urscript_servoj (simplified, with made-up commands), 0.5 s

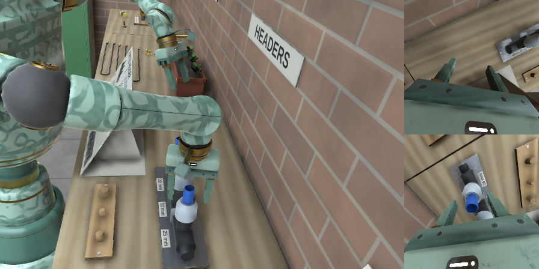R joints 94 18 -110 68 -108 85 106, 555 -122 142, 1 -1 -100, -99 -16 -1, 69. L joints 108 81 -115 131 -131 69 20, 413 323 212, 41 -13 -90, -29 -96 0, 70. Torso joints 403. Base. Camera 630 -683 672, -10 84 -54, 97 19 12
right: servoj([1.6382, 0.3068, -1.9155, 1.1929, -1.8932, 1.4816, 1.8491])
right: rq_move(94)
left: servoj([1.8824, 1.4112, -2.0157, 2.2786, -2.2856, 1.2042, 0.3459])
left: rq_move(93)
set_torso([0.403])
set_base([0.000, 0.000, 0.0000])

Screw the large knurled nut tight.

right: servoj([1.7695, 0.3004, -1.9690, 1.2391, -1.7950, 1.5201, 0.6842])
set_base([0.000, 0.000, -0.0001])
